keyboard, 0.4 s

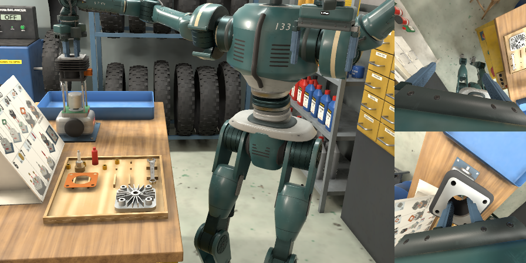R -456 314 1537, 1 100 -1, 63 0 78, 32. L 282 178 915, 0 100 0, -86 0 51, 110. Base. Camera 617, 1 36 93, 100 -3 0

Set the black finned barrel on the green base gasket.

R> a1 f2 z5
